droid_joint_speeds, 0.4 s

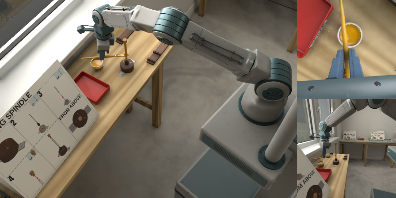R joints -31 61 -31 68 40 54 123, 707 194 93, 10 11 -99, 76 -65 0, 9. Torso joints 516. Base. Camera -137 807 1276, 38 -41 -83, -74 -68 -1

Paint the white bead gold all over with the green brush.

[0.00, 0.01, 0.00, -0.01, 0.00, -0.01, 0.00, 1.00, 0.000, 0.000, 0.000, 0.000]
